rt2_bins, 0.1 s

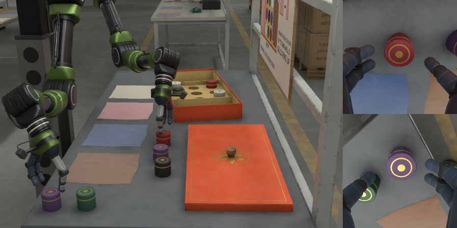R 179 -771 880, 0 0 -100, -90 43 0, 71, tips 0 -45 145, 12 43 146, -12 43 147. L 432 -319 880, 0 0 -100, -9 -100 0, 71, tips 0 45 145, 12 -43 146, -12 -43 146. Base. Camera 656 -1844 1480, -12 93 -34, 99 12 -2

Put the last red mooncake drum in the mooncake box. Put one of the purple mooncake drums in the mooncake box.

0 129 128 123 128 128 128 122 128 126 128 128 129 128 128 129 128 128 128 122 128 128 128 122 128 130 128 128 127 128 128 127 128 128 128 128
